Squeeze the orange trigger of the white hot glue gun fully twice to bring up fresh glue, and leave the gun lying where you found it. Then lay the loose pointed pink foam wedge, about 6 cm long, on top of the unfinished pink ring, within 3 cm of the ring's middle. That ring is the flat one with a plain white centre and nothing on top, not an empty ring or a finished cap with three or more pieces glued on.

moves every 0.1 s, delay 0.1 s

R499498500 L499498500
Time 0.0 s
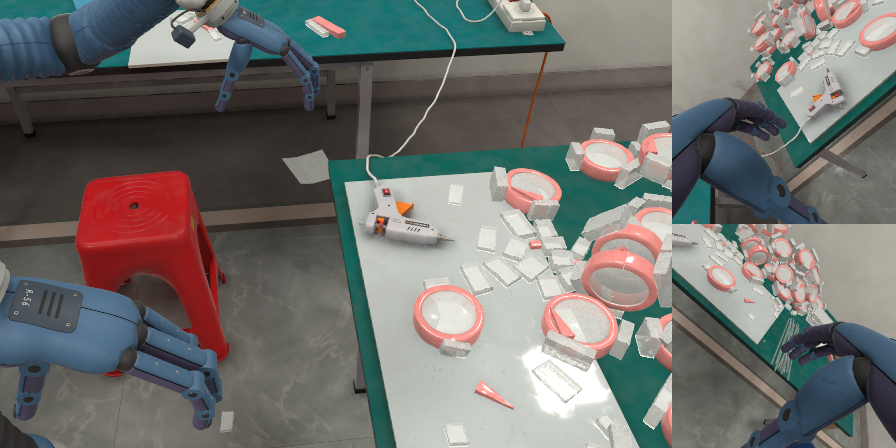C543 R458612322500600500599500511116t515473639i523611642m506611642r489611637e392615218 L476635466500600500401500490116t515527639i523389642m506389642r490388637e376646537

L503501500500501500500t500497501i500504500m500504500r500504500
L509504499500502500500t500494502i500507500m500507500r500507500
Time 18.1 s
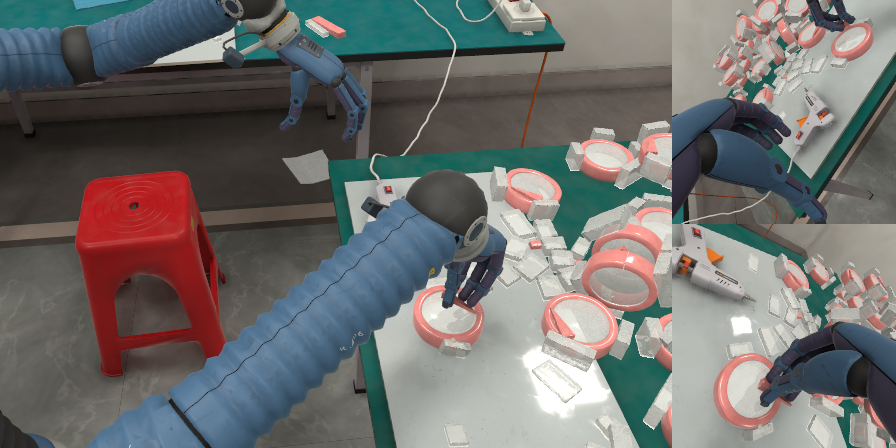C543 R543667396495600495570507571008t515532644i523554642m506554642r490550638e436633305 L496646465500600500402500521089t515511641i523407642m506407642r489406638e382649531

R497514505
R498511500
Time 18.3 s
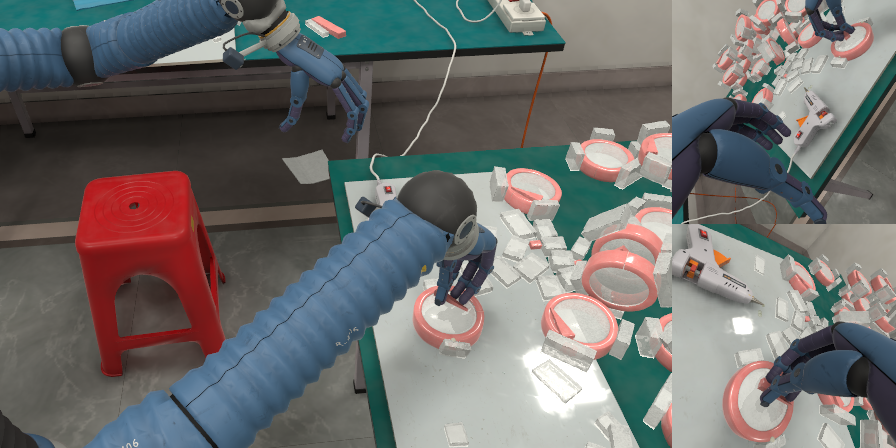C543 R542670398495600495570507571008t515532644i523554642m506554642r490550638e436634305 L496646466500600500402500521089t515510641i523407642m506407642r489406638e382649531

R498506499
R499501499
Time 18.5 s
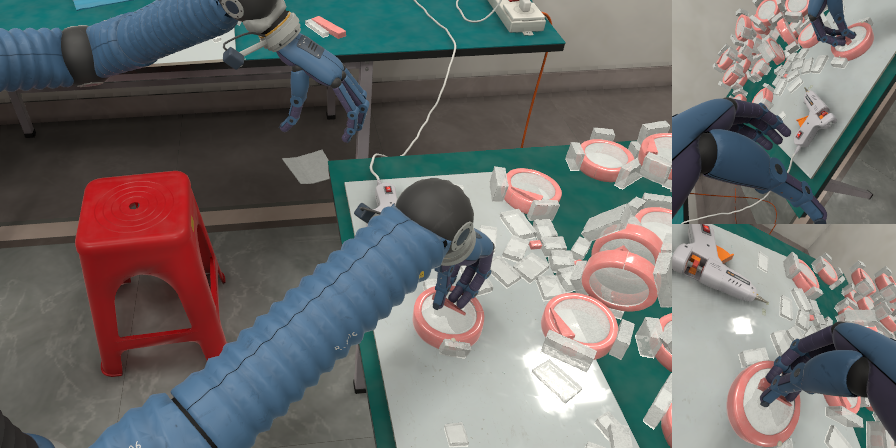C543 R542673399495600495570507571008t515532644i523554642m506554642r490550638e436635305 L496646466500600500402500521089t515511641i523407642m506407642r489406638e382649531

R499499499
hold
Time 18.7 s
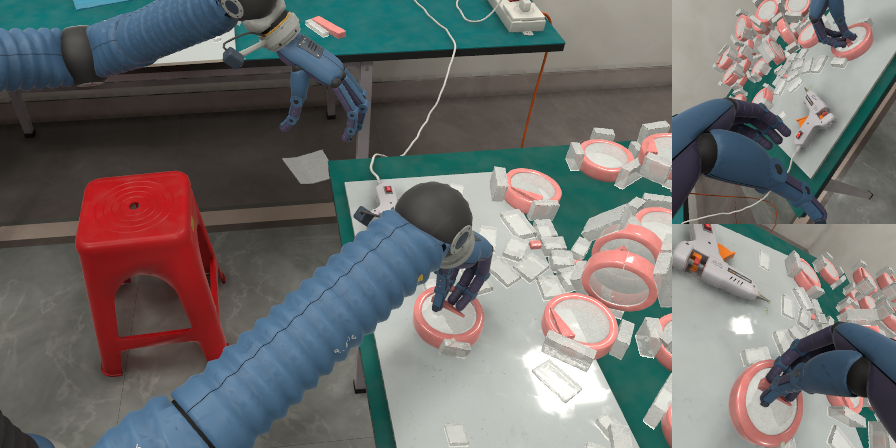C543 R542673399495600495570507571008t515532644i523554642m506554642r490550638e436636305 L496646465500600500402500521089t515511641i523407642m506407642r489406638e382649531

Ri499496498m500499499r500501500
R499498499
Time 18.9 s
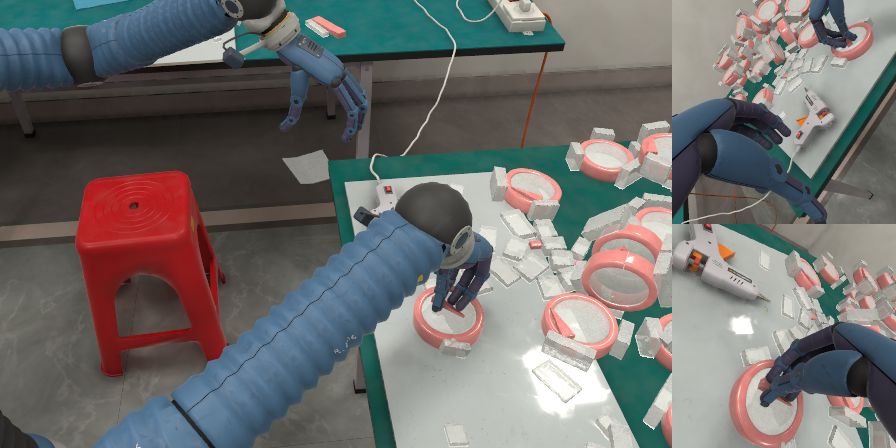C543 R542673399495600495570507571008t515532644i523554642m506554642r490550638e436636305 L496646466500600500402500521089t515510641i523407642m506407642r489406638e382649531

hold
R499498500
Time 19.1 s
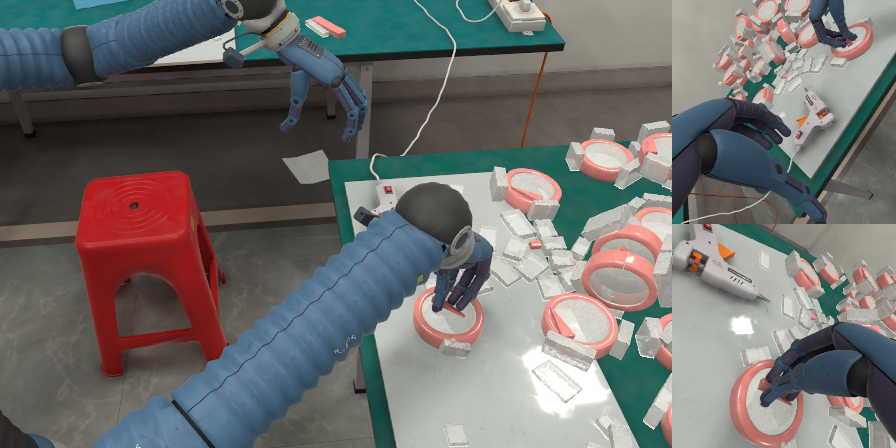C543 R542673399495600495570507571008t515532644i522554642m506554642r490551638e436636305 L496646465500600500402500521089t515511641i523407642m506407642r489406638e382649531

hold
R499498500
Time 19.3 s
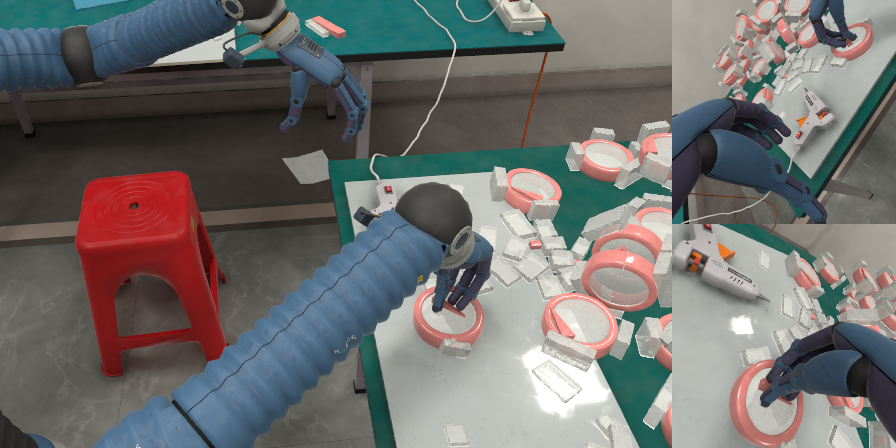C543 R542673399495600495570507571008t515532644i522554642m506554642r490551638e436636306 L496646465500600500402500521089t515511641i523407642m506407642r489406638e382649531

hold
hold
Rt500503500i500498500
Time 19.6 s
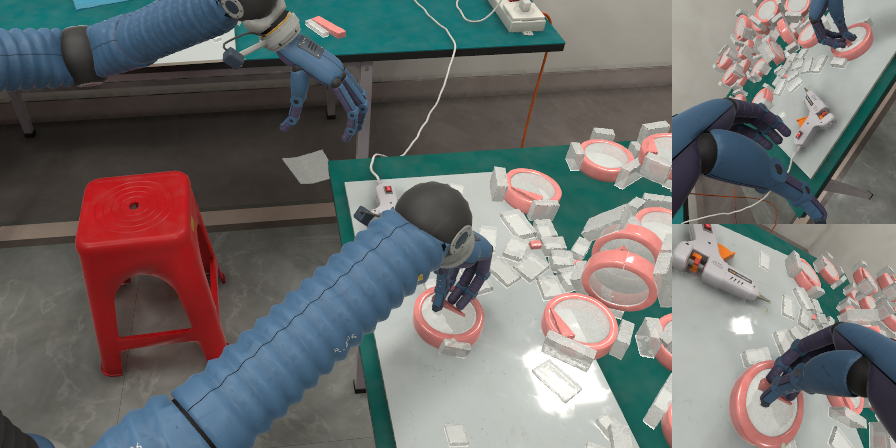C543 R542673399495600495570507571008t515532644i522554642m506554642r490551638e436636306 L496646465500600500402500521089t515510641i523407642m506407642r489406638e382649531

R499497499t501500500i500500501m500499500
R499496499t500499500i500501500m500501500r500501500
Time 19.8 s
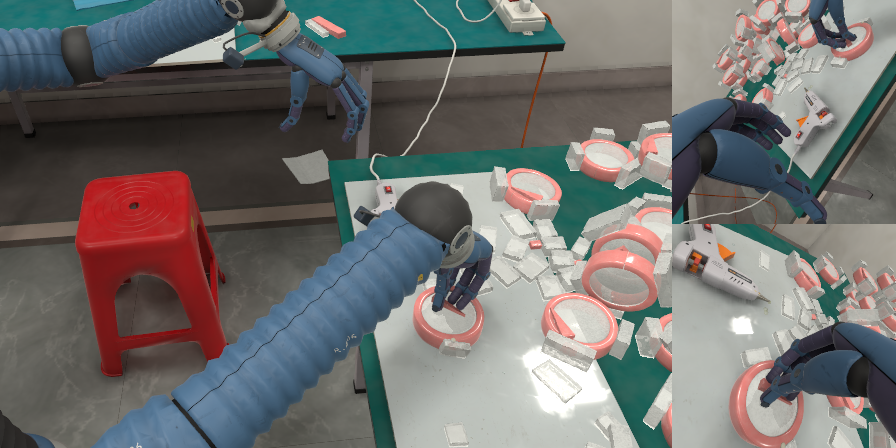C543 R542673399495600495570507571008t515531644i523555642m506554642r490551638e436636306 L496646465500600500402500521089t515511641i523407642m506407642r489406638e382649531

R499495499
R499495499t500499500i500501499m500502500r500502500
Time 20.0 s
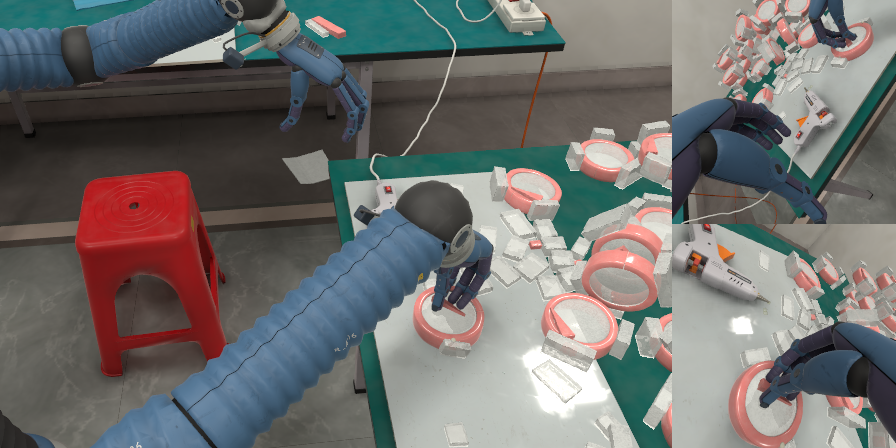C543 R542673399495600495570507571010t515530644i523555642m506555642r490552638e436635306 L496646465500600500402500521089t515511641i523407642m506407642r489406638e382649531

R499494499t500499500i500501499m500502500r500502500
R499493499t500494501i500505500m500505500r500506500
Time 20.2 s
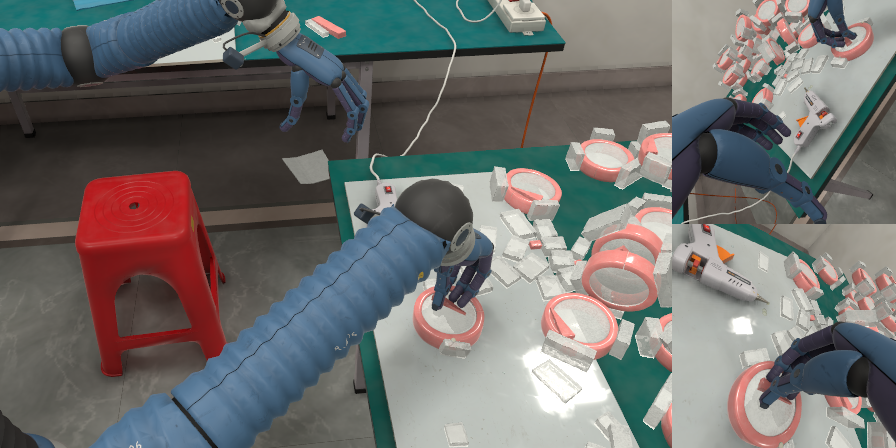C543 R542672399495600495570507571012t515529644i523556642m506556642r490553638e436635306 L496646465500600500402500521089t515510641i523407642m506407642r489406638e382649531

R499492499t500490500i500508500m500508500r500510500
R499489499t500488500i500511501m500510500r500510499
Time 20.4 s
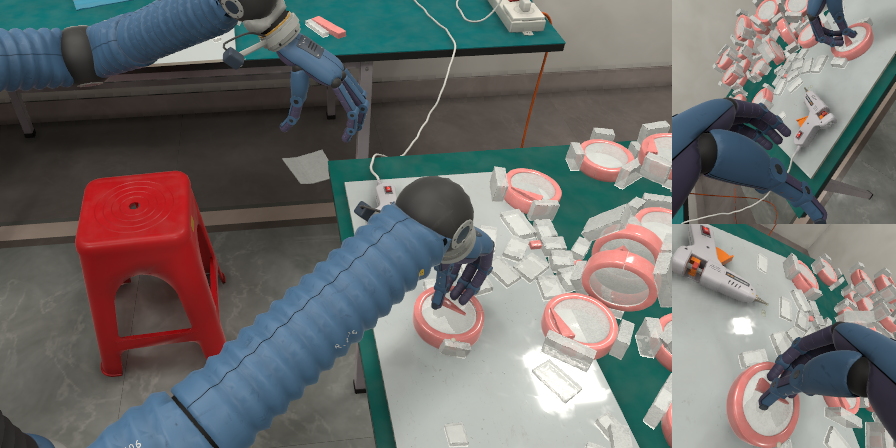C543 R542671399495600495570507571021t515524645i523561642m506561642r490558638e436634306 L496646465500600500402500521089t515511641i523407642m506407642r489406638e382649531

R498485499t500488499i500511500m500511500r500511500
R496476497t500488499i500511500m500511500r500512500e502489500
